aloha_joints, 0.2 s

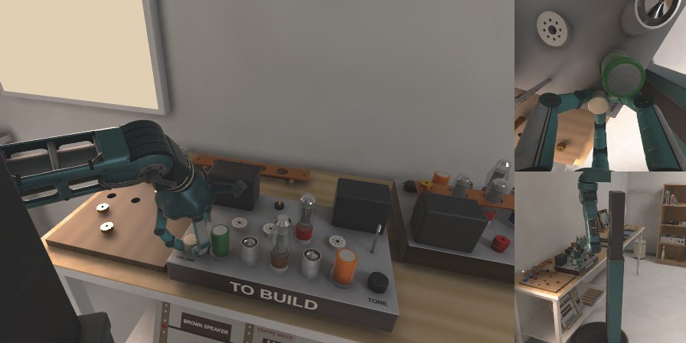R joints 70 -25 114 27 -56 136, 188 -181 75, 1 -1 -100, -82 57 -2, 22, tips 0 -21 151, 15 9 150, -17 10 150. Torso joints 835. Base. Camera -251 -203 497, 83 -19 -52, -21 -98 2
[1.229, -0.436, 1.982, 0.467, -0.985, 2.373, 0.15, 0.000, -0.021, 0.151, 0.015, 0.009, 0.150, -0.017, 0.010, 0.150, 0.835, 0.000, 0.000, 0.000]

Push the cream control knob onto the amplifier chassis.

[1.219, -0.426, 1.951, 0.457, -0.977, 2.380, 0.05, 0.000, 0.000, 0.140, -0.010, -0.006, 0.132, 0.008, -0.005, 0.132, 0.834, 0.000, 0.000, 0.000]
